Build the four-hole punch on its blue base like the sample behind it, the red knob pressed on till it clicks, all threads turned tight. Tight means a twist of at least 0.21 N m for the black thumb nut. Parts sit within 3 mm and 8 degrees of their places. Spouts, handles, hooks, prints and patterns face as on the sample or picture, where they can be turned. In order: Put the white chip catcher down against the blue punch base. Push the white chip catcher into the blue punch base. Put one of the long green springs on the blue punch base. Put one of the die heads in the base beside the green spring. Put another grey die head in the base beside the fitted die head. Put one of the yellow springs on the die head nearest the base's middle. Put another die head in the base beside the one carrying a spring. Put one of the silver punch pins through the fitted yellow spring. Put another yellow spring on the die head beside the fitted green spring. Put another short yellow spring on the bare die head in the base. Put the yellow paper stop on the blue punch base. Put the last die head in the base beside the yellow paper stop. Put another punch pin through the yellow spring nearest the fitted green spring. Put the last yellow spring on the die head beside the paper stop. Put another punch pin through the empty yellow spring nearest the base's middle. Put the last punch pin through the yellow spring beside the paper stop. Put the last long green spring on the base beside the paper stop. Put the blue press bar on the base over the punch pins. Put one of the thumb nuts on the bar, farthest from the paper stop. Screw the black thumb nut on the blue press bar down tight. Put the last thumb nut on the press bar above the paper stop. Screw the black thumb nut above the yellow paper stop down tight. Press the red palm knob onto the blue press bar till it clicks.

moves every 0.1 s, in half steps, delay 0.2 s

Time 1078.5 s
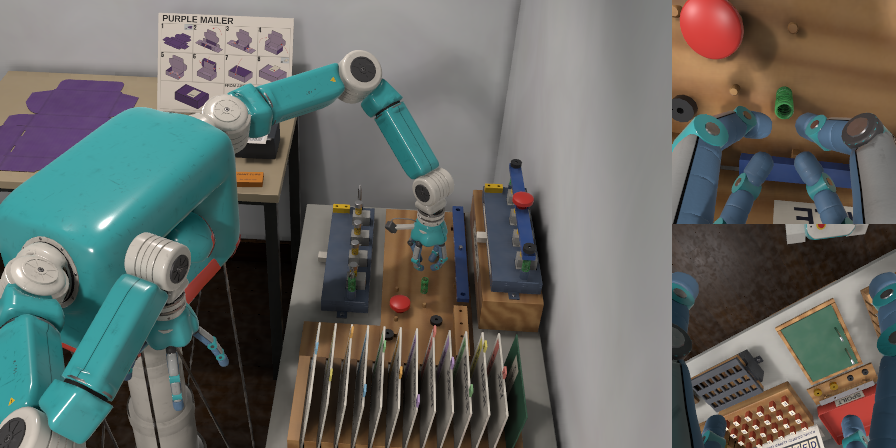C539 R443749473499600500598501519126t500427623i572500623m500572623r428500623e409728419 L559828624500600500426500567026t500520623i520500623m500480623r481500623e517726659

L500542500t500496500i496500500m500504500r504500500
L500530500t500495500m500505500r505500500
L498518501t500495500i495500500m500505500r505500500
L498508501t500495500i495500500m500505500r505500500
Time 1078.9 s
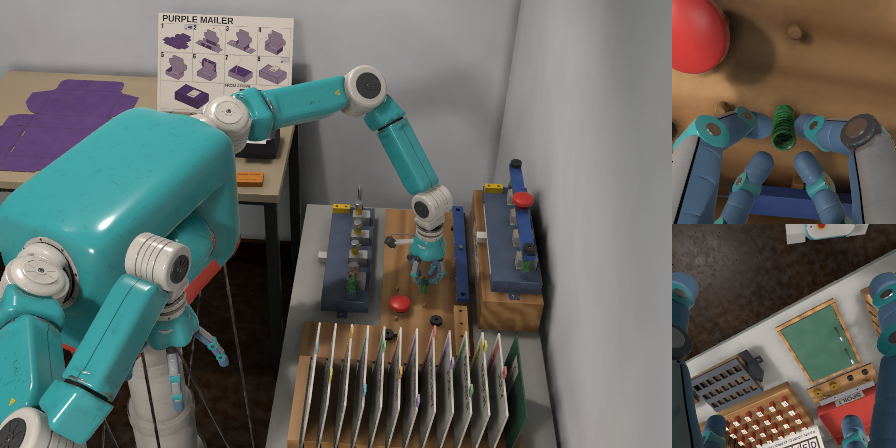C539 R443749473499600500598501519126t500427623i572500623m500572623r428500623e409729419 L559838624500600500426500567020t500517623i517500623m500483623r483500623e519732655

Lt500495500i495500500m500505500r505500500
Lt500498500i495500500m500501500r505500500
Lt500497498i496500498m500505498r504500498
Lt500493496i491500494m500511494r510500494
